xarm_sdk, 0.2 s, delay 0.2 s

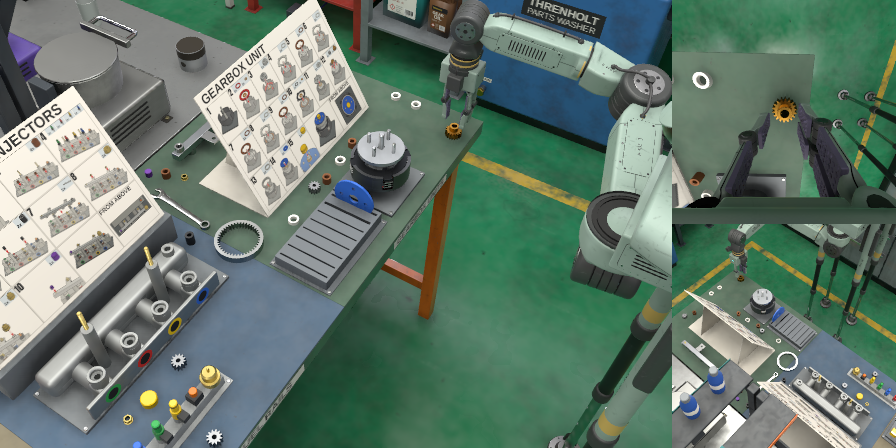R 660 -320 64, 0 0 -100, -100 0 0, 36. Base. Camera 232 869 1143, 35 -54 -77, -85 -53 -1
arm.set_servo_cartesian([660.1, -320.4, 63.9, -179.9, -0.2, -90.1])
arm.set_gripper_position(254)
base.move(0.0, 0.0, 0.0)

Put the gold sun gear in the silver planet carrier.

arm.set_servo_cartesian([660.1, -320.5, 46.1, -180.2, 0.2, -92.7])
